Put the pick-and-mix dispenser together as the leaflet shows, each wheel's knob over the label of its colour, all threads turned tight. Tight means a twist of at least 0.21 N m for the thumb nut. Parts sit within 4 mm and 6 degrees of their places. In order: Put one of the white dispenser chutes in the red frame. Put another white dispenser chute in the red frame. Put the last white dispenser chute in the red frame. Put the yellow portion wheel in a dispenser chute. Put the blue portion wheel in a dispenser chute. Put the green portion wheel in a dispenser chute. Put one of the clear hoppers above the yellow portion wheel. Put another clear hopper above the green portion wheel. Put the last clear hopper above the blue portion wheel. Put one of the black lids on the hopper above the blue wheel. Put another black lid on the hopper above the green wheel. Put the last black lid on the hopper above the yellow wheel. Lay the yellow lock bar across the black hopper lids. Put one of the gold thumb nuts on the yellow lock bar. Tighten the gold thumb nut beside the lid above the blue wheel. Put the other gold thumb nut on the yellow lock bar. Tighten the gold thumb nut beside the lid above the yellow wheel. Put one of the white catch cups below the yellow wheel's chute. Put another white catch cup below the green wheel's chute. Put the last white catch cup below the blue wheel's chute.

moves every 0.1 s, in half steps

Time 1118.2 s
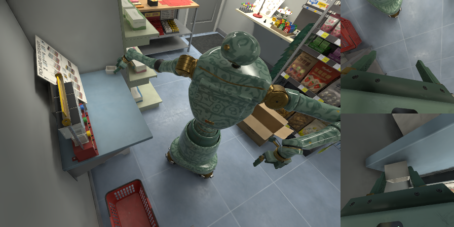C550 R411723546429570492511500401058e505677504 L654708337500600500600500492110e718629360

R500458475500498500500
R501462449500494500500
R501480421500492500500
R500494400499490501500e536544479
R500504388497490500500e530546474
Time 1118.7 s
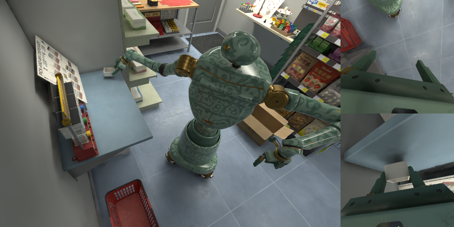C550 R411718528430570489516501401058e514683503 L654708337500600500600500492110e718629360

R500504388497490500500e523538475
R502504387499488499500e520534475
R500504391499488501500
R500506388499490501500
R500504388500490500500
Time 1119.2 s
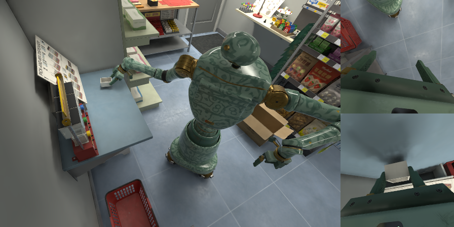C550 R411719499431570483524501403058e519692496 L654708337500600500600500492110e718629360

R502504390499490499500
R502504393499490499500e498522469
R500504391499490501500e495524463
R502502390499490501500e492522463
R502504390500490500500e491518464
